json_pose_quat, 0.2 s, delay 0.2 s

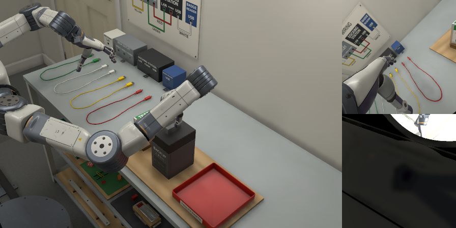R 477 -488 220, 0 0 -100, 0 100 0, 34, tips 15 23 125, 21 71 125, 4 72 125, -12 72 122, -27 74 109. L 475 -41 217, -2 0 -100, -98 17 2, 96, tips 15 27 115, 21 -120 115, 4 -121 116, -13 -121 112, -28 -115 94. Base. Camera -157 -1202 998, 52 59 -62, 75 -66 1
{"right": {"position": [0.477, -0.488, 0.220], "rotation": [0.000, -0.002, -1.000, 0.001], "gripper": 0.034, "thumb": [0.015, 0.023, 0.125], "index": [0.021, 0.071, 0.125], "middle": [0.004, 0.072, 0.125], "ring": [-0.012, 0.072, 0.122], "little": [-0.027, 0.074, 0.109]}, "left": {"position": [0.475, -0.041, 0.217], "rotation": [0.007, 0.643, -0.766, -0.007], "gripper": 0.096, "thumb": [0.015, 0.027, 0.115], "index": [0.021, -0.120, 0.115], "middle": [0.004, -0.121, 0.116], "ring": [-0.013, -0.121, 0.112], "little": [-0.028, -0.115, 0.094]}, "base": [0.000, 0.000, 0.000]}

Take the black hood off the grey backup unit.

{"right": {"position": [0.476, -0.488, 0.190], "rotation": [0.002, -0.002, -1.000, 0.001], "gripper": 0.018, "thumb": [0.016, 0.036, 0.123], "index": [0.021, 0.064, 0.124], "middle": [0.004, 0.066, 0.124], "ring": [-0.012, 0.067, 0.122], "little": [-0.027, 0.069, 0.109]}, "left": {"thumb": [0.015, 0.026, 0.114], "middle": [0.004, -0.121, 0.117], "ring": [-0.013, -0.122, 0.113], "little": [-0.028, -0.117, 0.092]}}
